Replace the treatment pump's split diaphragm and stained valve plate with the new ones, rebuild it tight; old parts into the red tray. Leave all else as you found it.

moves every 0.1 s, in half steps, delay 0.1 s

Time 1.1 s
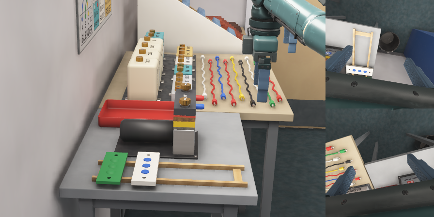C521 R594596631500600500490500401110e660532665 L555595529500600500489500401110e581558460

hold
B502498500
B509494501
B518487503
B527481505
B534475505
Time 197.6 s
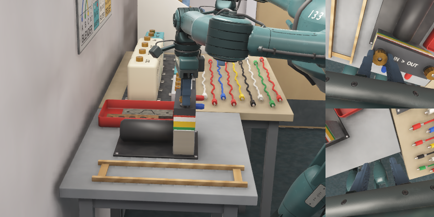C521 R547612647500600500519500598043e586563712 L517621583500600500503500600027e533561509

L498502498500602502500
L498502498500604502500e500504498
L498502498500604500500
L498502498500604500500
L500502500500604502500
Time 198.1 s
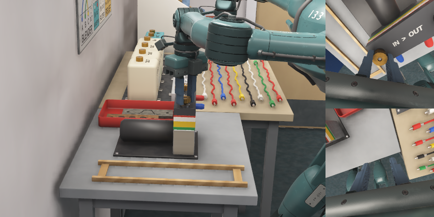C521 R547612647500600500519500598043e586563712 L517621583500600500584500554027e533563509

L500502500500604502500
L500502500500604500500
L500502500500602500500
L500502500500602500500
L500502500500604500500e500500500
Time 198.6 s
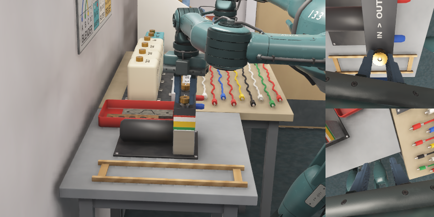C521 R547612647500600500519500598043e586563712 L516621583500600500592500461027e532565509

L500502500500604502500
L502502500500604502500
L502502500500604500500
L502502498500604500500
L502502498500604500500
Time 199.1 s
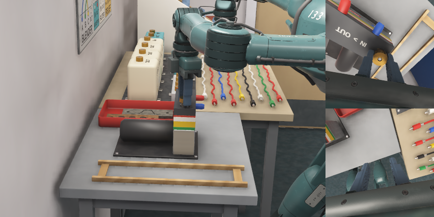C521 R547612647500600500519500598043e586563712 L516621583500600500519500402027e532566509

L502502498500604500500
L502502498500604500500
L502502498500604500500
L502502498500604500500
L502502498500596500500
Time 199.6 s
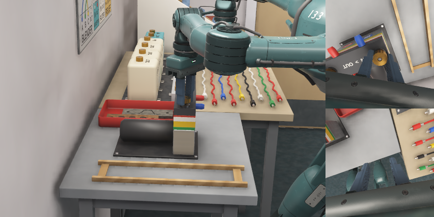C521 R547612647500600500519500598043e586563712 L516621583500600500429500429027e532568509

L502502498500560500500
L502502496500522500500
hold
hold
L502502496500498500510
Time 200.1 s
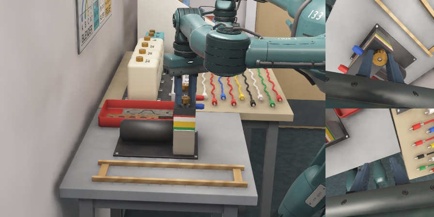C521 R547612647500600500519500598043e586563712 L516621583500600500408500460027e532569509

L502502496500498500509
hold
hold
L498500502500492500500
L498500502500454500500e500490502
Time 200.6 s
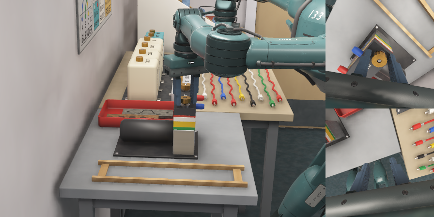C521 R547612647500600500519500598043e586563712 L517621582500600500409500459036e532569509

L500500502500412500500
L500500500500394500500
L500500500500390500500
L500498500500390500500
L500498500500390500500
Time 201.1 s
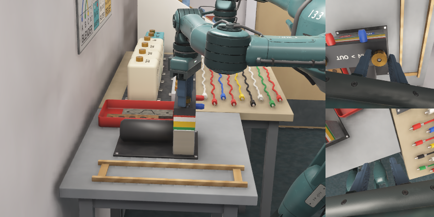C521 R547612647500600500519500598043e586563712 L516621583500600500471500404036e532567509

L500500500500390500500
L500500500500388500500
L500500500500388500500e500490502
L500500500500390500500
L500500500502390500500
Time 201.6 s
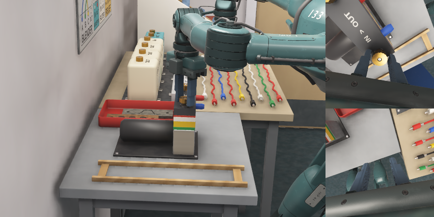C521 R547612647500600500519500598043e586563712 L516621583500600500568500427036e532566509

L500500500502390500500
L500500500500390500500
L500500500500390500500e502486500
L500500500500390500500
L500498500500388500500
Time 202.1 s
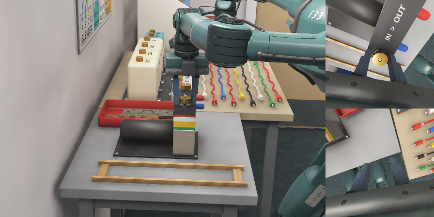C521 R547613647500600500519500598043e586563712 L516621583500600500598500522036e532564509

L500498500500388500500
L500500500500390500500
L500500500500390500500
L500500500500390500500
L500500500500390500500
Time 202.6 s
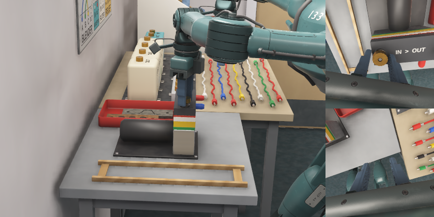C521 R547612647500600500519500598043e586563712 L516621583500600500530500595036e533562509

L500500500500390500500
L500500500502388500500
L500500500502388500500e502484502
L500500500500390500500
L500500502500398500500
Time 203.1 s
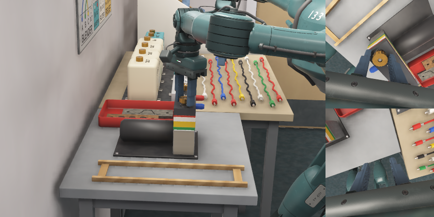C521 R547612647500600500519500598043e586563712 L516621583500600500432500574036e533560509

L500500500500436498500
L500500500500478498500
L500500500500496500500
L500500500500500500464
hold
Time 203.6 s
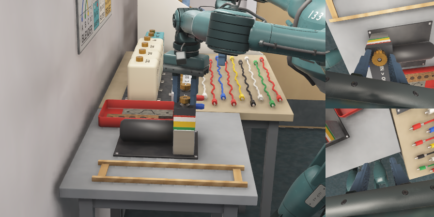C521 R547612647500600500519500598043e586563712 L517621583500600500409500542036e533558510

hold
hold
L500500500500508500500
L500500500500544500500
L500500500500582502500
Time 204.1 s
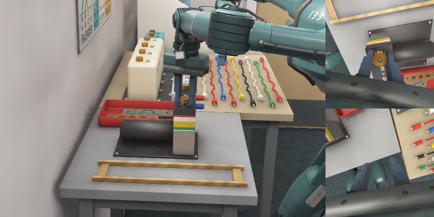C521 R547612647500600500519500598043e586563712 L517621583500600500412500548027e533558510

L500500500500598502500
L500500500500602500500
L500500500500602500500
L500500500500602502500
L500500500500604500500
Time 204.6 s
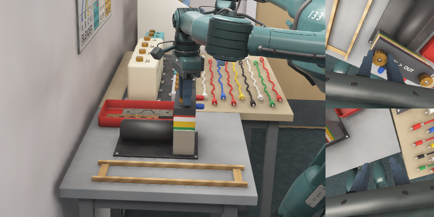C521 R547612647500600500519500598043e586563712 L516621583500600500486500599027e533561510

L500500500500604500500
L500500500500602500500
L500500498500602500500e500498500
L500500498500604500500
L500500498500604500500
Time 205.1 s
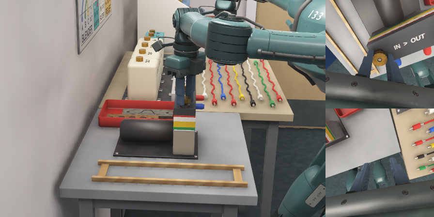C521 R547612647500600500519500598043e586563712 L516621583500600500574500567027e533563509

L500500498500602500500
L500500498500602500500
L500500498500602500500
L500500498500602500500
L500500498500604500500
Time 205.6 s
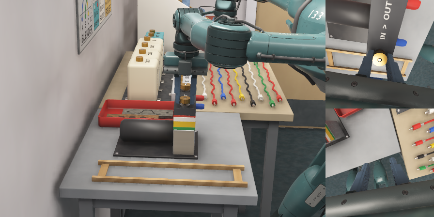C521 R547612647500600500519500598043e586563712 L517621583500600500597500477027e532565509

L500502498500604500500
L498502498500602500500
L498502498500602500500
L498502498500602500500
L498502498500604500500
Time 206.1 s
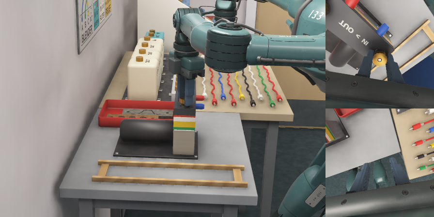C521 R548612647500600500519500598043e586563712 L517621583500600500536500407027e532567509

L498502500500604500500
L498502500500602500500e500500500
L498502500500602500500
L498502500500602500500
L498502500500604500500
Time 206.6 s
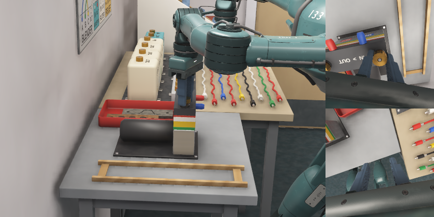C521 R548612647500600500519500598043e586563712 L517621583500600500443500418027e532567509

L498502500500596500500
L498502500500560500500
hold
hold
hold
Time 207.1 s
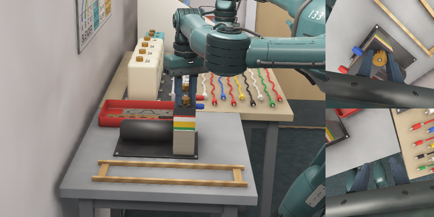C521 R548612647500600500519500598043e586563712 L517621583500600500408500460027e532568509

L500502500500500502510
L500502500500500502509
hold
hold
L500498500500474498500
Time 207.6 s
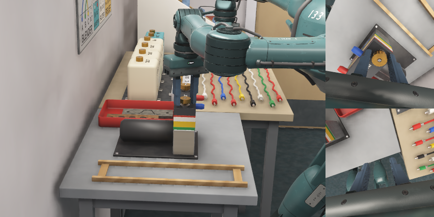C521 R547612647500600500519500598043e586563712 L516622583499600500408499460036e532568509

L500498500500430498500
L500500502500400500500
L500500502500392502500e500490502
L500500500500390500500
L500500500502390500500
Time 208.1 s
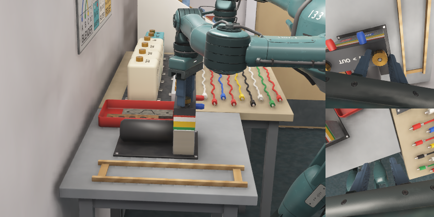C521 R547612647500600500519500598043e586563712 L516621583500600500460500408036e532568509

L500500500502390500500
L500500498500388500500
L500500500500388500500
L500500500500390500500e500492502
L500500500500390500500
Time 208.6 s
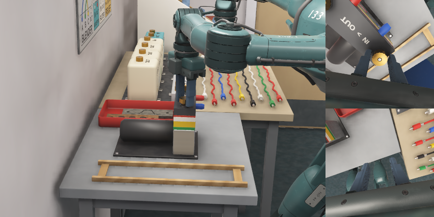C521 R547612647500600500519500598043e586563712 L517621583500600500560500420036e532567509

L500500500502390500500
L500500500502390500500
L500500500500390500500e502488498
L500500500500388500500
L500500500500388500500
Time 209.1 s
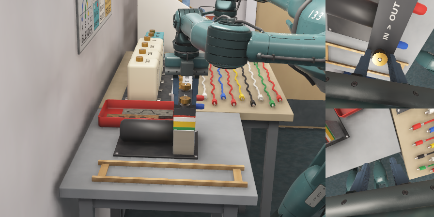C521 R547612647500600500519500598043e586563712 L516621583500600500599500511036e532565509

L500500500500390500500
L500500500500390500500
L500500500502390500500
L500500500502390500500
L500500500500390500500e500488504
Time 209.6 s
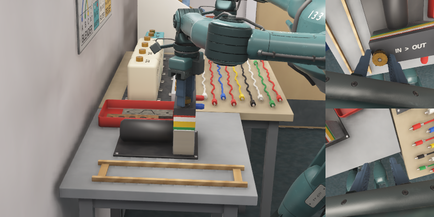C521 R547612647500600500519500598043e586563712 L517622583500600500541500591036e533563509

L500500500500390498500
L500500500500388500500
L500500500500388500500
L500500500500390500500
L500500500500390500500e502486502
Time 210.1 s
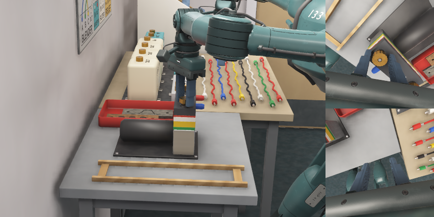C521 R547612647500600500519500598043e586563712 L517622583500600500441500581036e533561509

L500500500500414500500
L500498500500460500500
L500500500500490500500
hold
L500500500500500500464
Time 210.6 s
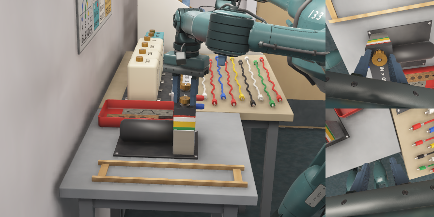C521 R547612647500600500519500598043e586563712 L516621583500600500410500543036e533559510

L500500500
hold
hold
hold
hold
L500500500500526500500
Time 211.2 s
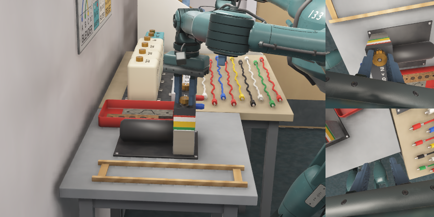C521 R547612647500600500519500598043e586563712 L517621583500600500410500543027e533559510

L500500500500570500500
L500500500500600500500
L500500500500608500500
L500500500500610500500
L500500500500612500500
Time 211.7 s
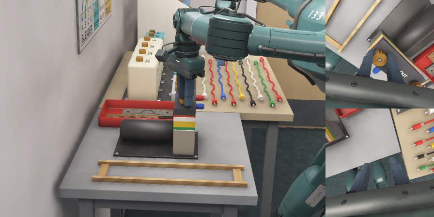C521 R547612647500600500519500598043e586563712 L516621583500600500464500593027e533561509

L500500500500612500500
L500500500500610500500
L500500500500610500500
L500500498498610500500e500500500
L500500498500610500500
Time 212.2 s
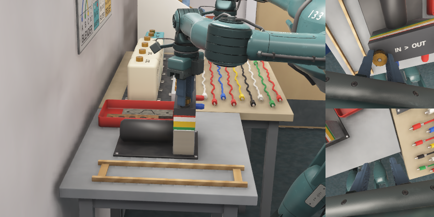C521 R547612647500600500519500598043e586563712 L516622583500600500563500578027e532564509

L500500498500610500500
L500500498498612502500
L500500498500612502500
L500500498500610502500
L500500498500610502500
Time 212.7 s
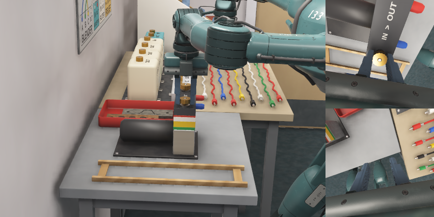C521 R547612647500600500519500598043e586563712 L517622583500600500599500485027e532565509

L500500498500612502500
L498500498500612502500
L498502498500610502500
L498502498500610502500
L498502498500610502500e500500500
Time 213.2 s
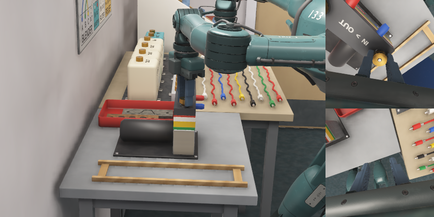C521 R548612647500600500519500598043e586563712 L517622583501600500537500407027e532567509

L498502500500610502500
L498502500500612502500
L498502500500612502500
L498502500500610502500
L498502500500610500500
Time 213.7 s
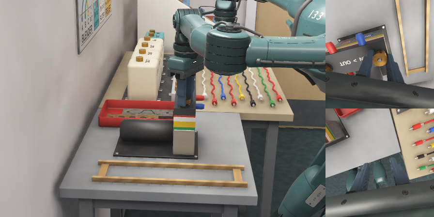C521 R547612647500600500519500598043e586563712 L517622583500600500438500421027e532568509

L498502500500586500500
L498502500502542500500
hold
hold
L500502500500500500510
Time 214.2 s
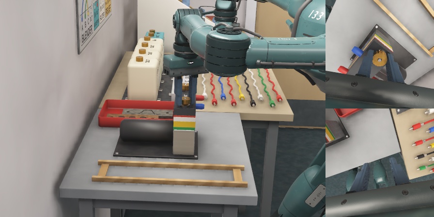C521 R548612647500600500519500598043e586563712 L517622583500600500408500461027e532569509

L500502500500500500509
hold
hold
L500498502502492500500
L500498500502452500500
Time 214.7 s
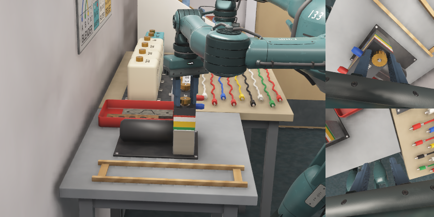C521 R547612647500600500519500598043e586563712 L517622583500600500408500460036e532569509

L500500500500412500500e500490502
L500500500500394500500
L500500500500390500500
L500500500500388500500
L500500500500390500500
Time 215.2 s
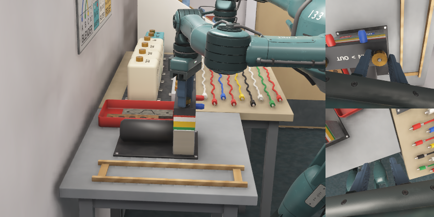C521 R547612647500600500519500598043e586563712 L517622583500600500470500405036e532567509

L500500500500390500500
L500500500500390500500
L500500500500390500500
L500500500502388500500e500492502
L500500500502388500500
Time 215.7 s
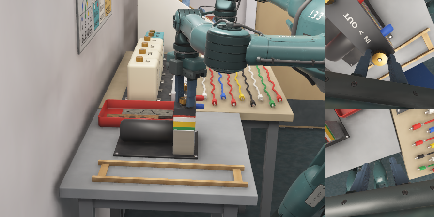C521 R547612647500600500519500598043e586563712 L516622583500600500567500426036e532567509

L500500500500390500500
L500500500500390500500
L500500500500390500500
L500500500500390500500e502486498
L500500500500390500500
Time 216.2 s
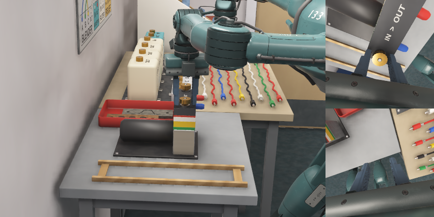C521 R547612647500600500519500598043e586563712 L517622583500600500598500521036e532565509

L500500500500388500500
L500500500500388500500
L500500500500390500500
L500500500500390500500
L500500500500390500500
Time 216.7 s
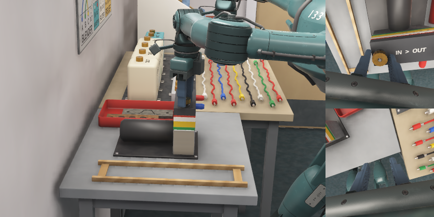C521 R547612647500600500519500598043e586563712 L517622583500600500531500595036e532563509

L500500500502390500500
L500500500502390500500
L500500500500390500500e502486500
L500500500500388500500
L500498500500396500500
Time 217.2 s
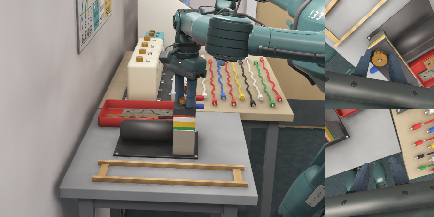C521 R547612647500600500519500598043e586563712 L516622583500600500434500575036e533561509

L500500500500436500500
L500500500500478500500
hold
L500500500500500500464
hold
